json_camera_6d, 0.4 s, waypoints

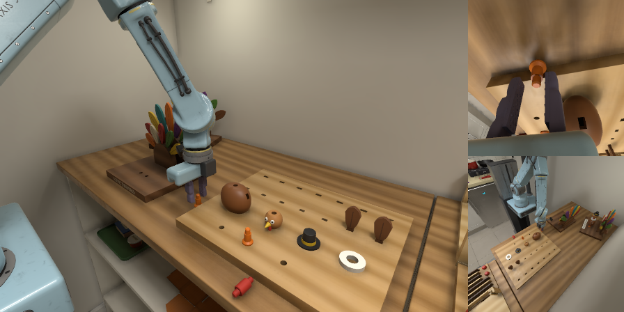R -81 89 623, 2 93 37, 66 -29 69, 27. Base. Camera 363, -1 -93 -38
{"arm": {"position": [-0.081, 0.089, 0.623], "rotation": [-0.749, -0.234, 0.620, 0.662, -0.294, 0.689], "gripper": 0.027}, "base": [0.000, 0.000, 0.000]}

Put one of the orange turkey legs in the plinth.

{"arm": {"position": [-0.083, 0.104, 0.625], "rotation": [-0.748, -0.234, 0.620, 0.663, -0.294, 0.688], "gripper": 0.027}, "base": [0.000, 0.000, 0.000]}
